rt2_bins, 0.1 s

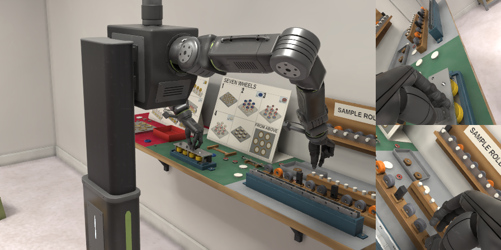R 401 -380 151, 0 0 -100, 96 29 0, 16, tips 12 25 104, 20 54 105, 5 54 106, -8 33 55, -18 33 50. L 345 174 68, -3 -1 -100, -34 94 0, 1, tips 12 -31 105, 20 -43 106, 6 -46 105, -9 -35 49, -18 -34 45. Base. Camera -706 -1219 640, 57 78 -27, 81 -59 1

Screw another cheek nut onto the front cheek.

0 128 128 128 128 128 128 203 128 128 128 128 128 128 128 128 128 128 128 128 128 128 128 128 128 128 128 128 121 255 128 128 128 128 128 128 128 128 128 128 128 128 128 128 128 128 128 128
